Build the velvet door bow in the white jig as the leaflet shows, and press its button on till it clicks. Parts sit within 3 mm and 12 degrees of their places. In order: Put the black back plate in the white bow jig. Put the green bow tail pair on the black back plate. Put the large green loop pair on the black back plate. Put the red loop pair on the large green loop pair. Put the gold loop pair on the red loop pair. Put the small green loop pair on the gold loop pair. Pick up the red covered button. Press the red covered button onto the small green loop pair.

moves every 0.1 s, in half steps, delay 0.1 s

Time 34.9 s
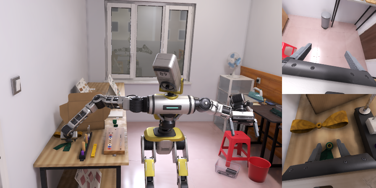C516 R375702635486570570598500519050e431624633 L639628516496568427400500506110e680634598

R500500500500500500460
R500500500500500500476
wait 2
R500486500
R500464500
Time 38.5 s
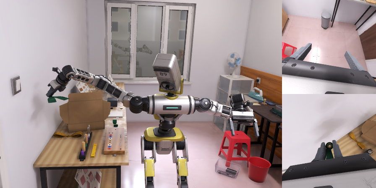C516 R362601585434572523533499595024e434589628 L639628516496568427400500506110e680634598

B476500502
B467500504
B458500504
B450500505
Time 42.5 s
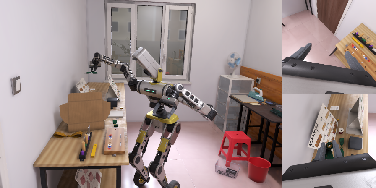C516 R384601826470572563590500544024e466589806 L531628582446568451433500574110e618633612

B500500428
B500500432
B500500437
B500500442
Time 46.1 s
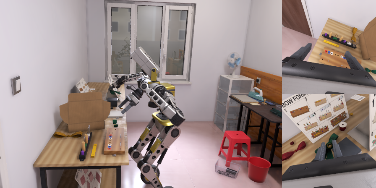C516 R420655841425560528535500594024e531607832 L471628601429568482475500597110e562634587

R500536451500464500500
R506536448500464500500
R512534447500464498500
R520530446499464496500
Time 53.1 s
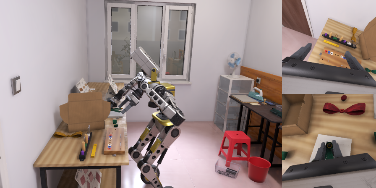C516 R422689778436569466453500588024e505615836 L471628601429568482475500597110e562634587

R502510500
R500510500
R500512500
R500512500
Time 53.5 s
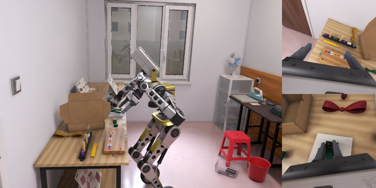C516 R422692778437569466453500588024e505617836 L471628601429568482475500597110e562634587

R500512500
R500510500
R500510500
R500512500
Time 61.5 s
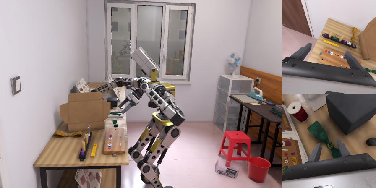C516 R396699842519576563596500472051e451626810 L471628601429568482475500597110e562634587

R501516504
R500508502
hold
hold
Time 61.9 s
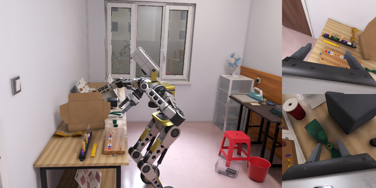C516 R397702843519576563596500472051e451628809 L471628601429568482475500597110e562634587

R500500500
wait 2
R500500500500502500460
R500500500500502500460
R500500498500500500461
hold
R500488500
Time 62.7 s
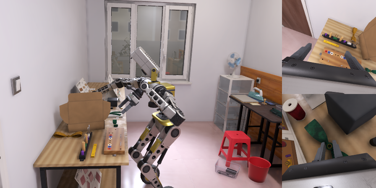C516 R397702843519576563596500471024e451628809 L471628601429568482475500597110e562634587

R500464502
R500450500500494500500
R498450498498484500500
R497456496496474501500
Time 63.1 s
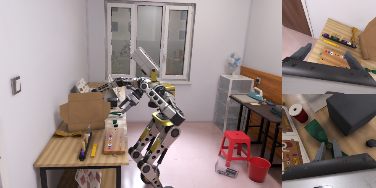C516 R397696843518576563596500473024e453625812 L471628601429568482475500597110e562634587

R499458496496468501500
R501462494496464501500
R502464489498464498500
R504466487498464498500
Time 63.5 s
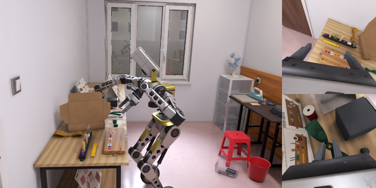C516 R396686842502578563600500496024e462620821 L471628601429568482475500597110e562634587

R504470487498464500500
R506472487498464500500
R508472485498462498500
R507474483498462498500
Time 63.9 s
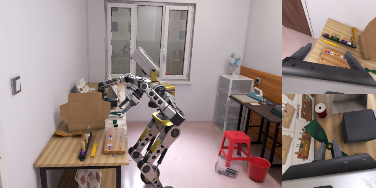C516 R397679839485579560597500524024e472618827 L471628601429568482475500597110e562634587

R509478482498464500500
R511480482498464500500
R511480480498464500500
R511482480500464498500e544502511
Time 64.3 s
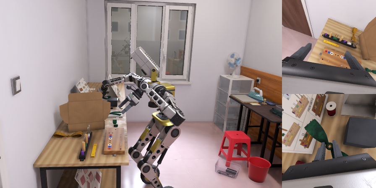C516 R400674835469579552586500551024e483617832 L471628601429568482475500597110e562634587

R513484480500464498500e544504509
R515486477498464500500e546504509
R517488477498464500500e548504509
R517490477500462500500
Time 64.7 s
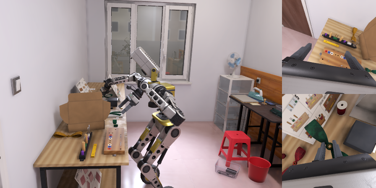C516 R402670830456580541568500573024e493618835 L471628601429568481475500597110e562634587

R516490475500462500500
R516490475500464500500
R518492475500464500500
R515496481500472500500
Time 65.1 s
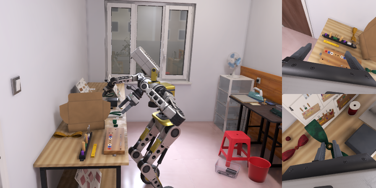C516 R406667825446580527545500589024e502618836 L471628601429568482475500597110e562634587

R507498491500486500500
hold
hold
hold
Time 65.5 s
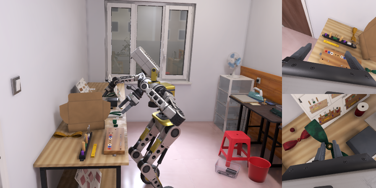C516 R408667822443580520533500595024e507617836 L471628601429568482475500597110e562634587

R509498491500486498500
R519496479500470500500
R522496472498464500500e536506498
R522498472498462500500
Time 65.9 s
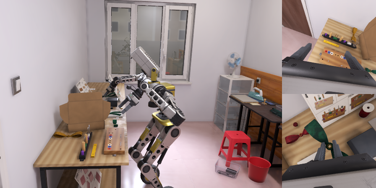C516 R411666819441580512519500598024e510617836 L471628601429568482475500597110e562634587

R522500472500462500500
R524500472500462500500
R524502470500462500500
R524504472500464502500
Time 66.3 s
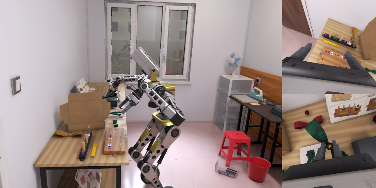C516 R416666813440580494490500599024e517617836 L471628601429568482475500597110e562634587

R524506472498464502500e526510496
R526506472498462500500e522512497
R526506472500462500500e512510496
R526508472500462500500e514510498
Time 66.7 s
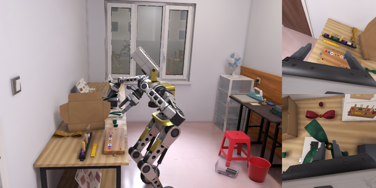C516 R421667806443579477462500593024e522619835 L471628601429568481475500597110e562634587

R526510472498462502500e508512497
R524512474498462502500e504516497
R524514474498464500500e500518498
R524514474498464500500
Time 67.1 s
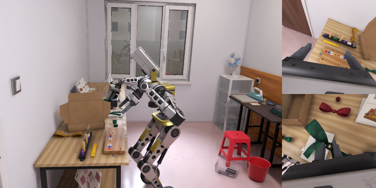C516 R427670800451578461438500578024e524621834 L471628601429568482475500597110e562634587

R523516476498464502500
R521518480498466502500
R518516483498470502500
R514516486498474502500
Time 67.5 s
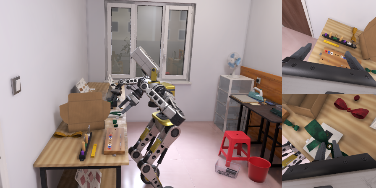C516 R432673795462577448419500559024e524624834 L471628601429568482475500597110e562633587

R511516490498478500500
R507516493498482500500
R503514495498486500500
R502510498498490500500
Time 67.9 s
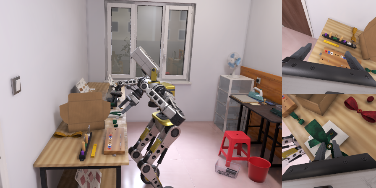C516 R434677793470576442411500546024e521625834 L471628601429568482475500597110e562633587

R502506500500494500500
hold
hold
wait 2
R488504486e488506502
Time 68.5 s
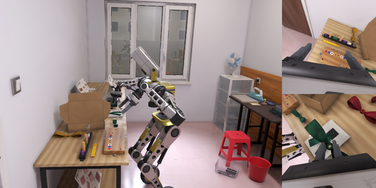C516 R434678793473576441409500542024e520626834 L471628601429568482475500597110e562633587

R477506469
R470508462
R469510460
R470510462
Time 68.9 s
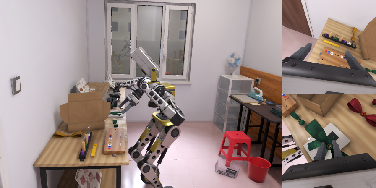C516 R430679788473576441409501542024e514626835 L471628601429568482475500597110e562633587

R472512464
R477512469
R482514475
R487514484
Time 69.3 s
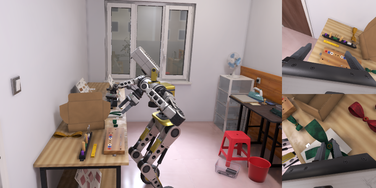C516 R424682780473576441409501542024e505624836 L471628601429568481475500597110e562633587

R493514491
hold
hold
R500500500
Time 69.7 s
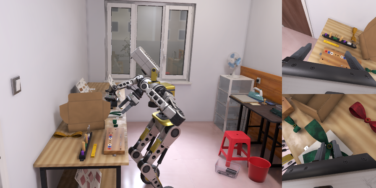C516 R422685777473576441409500542024e501623836 L471628601429568481475500597110e562633587

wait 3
R500502500
R498506500e500506500
R500510500
R500510500502500502500
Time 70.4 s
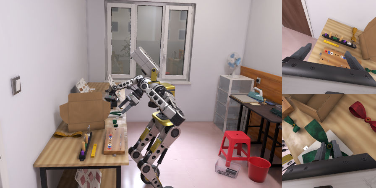C516 R422686777473576440409500542024e501624836 L471628601429568482475500597110e562634587

R500510500
R500512500500500500500
R500512500
R500510500
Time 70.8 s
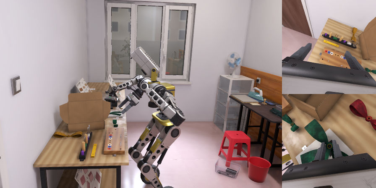C516 R422688777472576441409500542024e501624835 L471628601429568482475500597110e562634587

R500510500
R500512500
R500512500
R500510500
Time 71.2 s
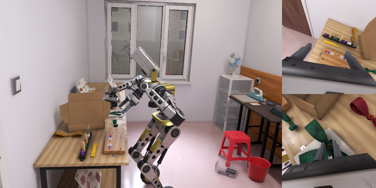C516 R422690777472576441409500542024e500624835 L471628601429568482475500597110e562634587

R500510500
R500512502
R500512502
R500510500
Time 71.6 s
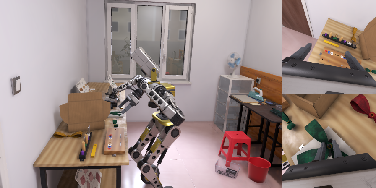C516 R422693777472576441409500542024e499624835 L471628601429568482475500597110e562634587

R500510498
R500510500
R500510500
R500508500
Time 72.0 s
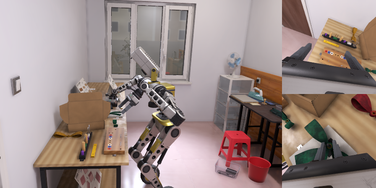C516 R422695777472576441409500542024e498624835 L471628601429568482475500597110e562634587

hold
hold
R500502500500500500510
R500502500500500500509
hold
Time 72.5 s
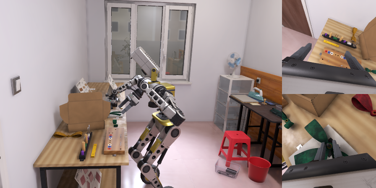C516 R422696777472576441409500542026e497624835 L471628601429568482475500597110e562634587

hold
R500490500
R500468500
R498448500502504500500
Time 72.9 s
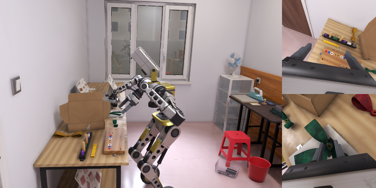C516 R422695777472576441409500542033e497624835 L471628601429568482475500597110e562634587

R492436499504514497500
R484436501506522497500
R474450502506530497500
R468464503504536497500
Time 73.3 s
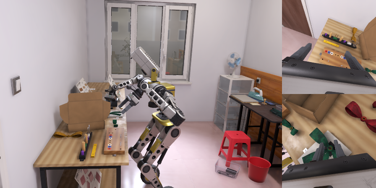C516 R420682777468578446414499551033e501622836 L471628601429568481475500597110e562634587

R464472502502538500500e488498498
R462476502500538500500
R460480502500538500500
R458486503500538500500
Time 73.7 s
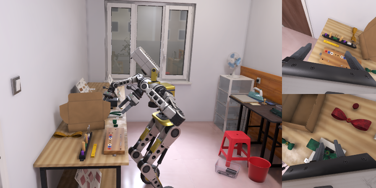C516 R412675778455579458431499573033e499620836 L471628601429568481475500597110e562634587

R458488503500538500500
R458490503500540500500
R458494501500540500500
R459496498500538500500
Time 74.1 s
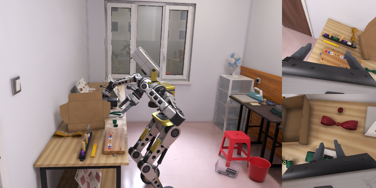C516 R403673778445579473455499589033e491619834 L471628601429568481475500597110e562634587

R459496498500538500500
R460498500498538502500
R459502498498538502500
R461504496500538500500
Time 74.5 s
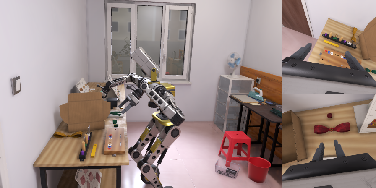C516 R394672778439579490482499598033e480618831 L471628601429568481475500597110e562634587

R461506496500538500500
R463508496500538502500
R465510493500538502500
R466510491500538502500e441494461
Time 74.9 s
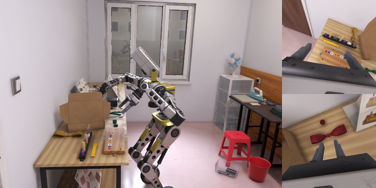C516 R385673777439579508511499599033e467617824 L471628601429568481475500597110e562634587

R468512493500538502500e444492456
R470516493500538502500e446496454
R472520490500538502500e447502450
R474520490500538502500e449504447
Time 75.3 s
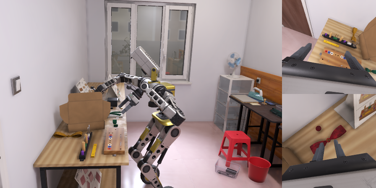C516 R378676775442578525540499592033e455616815 L471628601429568481475500597110e563633587

R476522490502536502500
R480524489503536504500
R484524490501536504500
R487524492500532502500
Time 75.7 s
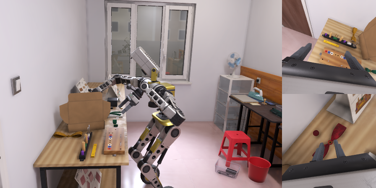C516 R372682773451576542564499577033e445618802 L471628601429568481475500597110e562633587

R489522496502528502500
R493520497502526502500
R496518499502522502500
R498516500502516502500
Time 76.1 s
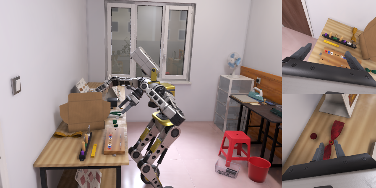C516 R370686772461575553580500560033e439621792 L471628601429568481475500597110e562633587

R498512502500512502500
R498508502500510500500
hold
R500500500
